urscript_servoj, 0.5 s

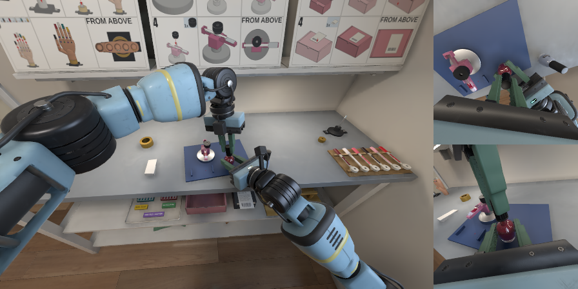R joints 52 21 -34 118 -164 48 15, 575 -54 811, 79 53 -30, 56 -83 1, 34. L joints 128 -1 -93 55 -71 88 29, 577 -49 865, -16 -16 -97, -41 -89 21, 19. Torso joints 305. Base. Head -1 43. Camera 227 -2 1210, 73 -2 -68, -3 -100 0
servoj([0.9128, 0.3718, -0.5981, 2.0681, -2.8665, 0.8350, 0.2535]) # right
rq_move(175) # right
servoj([2.2409, -0.0113, -1.6302, 0.9537, -1.2419, 1.5367, 0.5129]) # left
rq_move(212) # left
set_torso([0.305])
set_base([0.000, 0.000, 0.0000])
set_head([-0.0259, 0.7522])

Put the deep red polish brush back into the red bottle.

servoj([0.9127, 0.3726, -0.6001, 2.0622, -2.8614, 0.8411, 0.2542]) # right
rq_move(210) # right
servoj([2.2758, -0.0297, -1.6809, 1.0318, -1.3095, 1.5111, 0.6034]) # left
rq_move(237) # left
set_base([0.000, 0.000, 0.0003])
set_head([-0.0275, 0.7495])
